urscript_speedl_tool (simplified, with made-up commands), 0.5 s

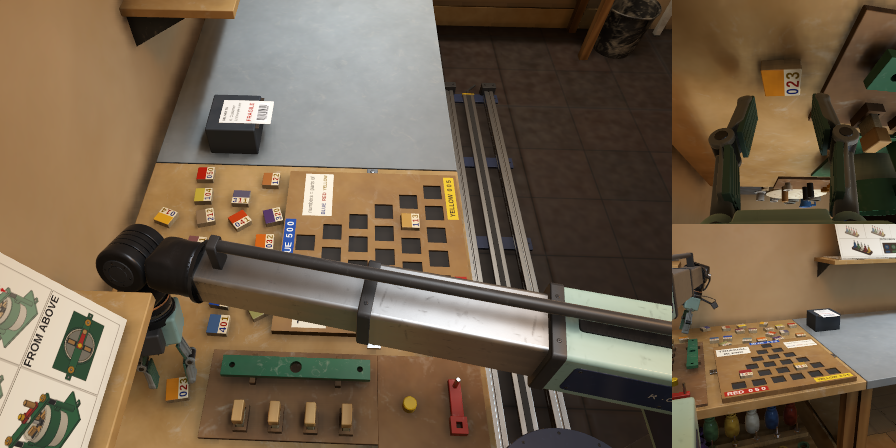R -256 788 300, 6 94 -35, 99 0 15, 46. Base. Camera 842, 0 80 60, 100 0 0

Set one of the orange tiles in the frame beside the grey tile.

speedl(in_tool([0.016, -0.001, 0.044, 0.00, 0.00, 0.00]), a=5)
rq_move(133)
set_base([0.000, 0.000, 0.000])
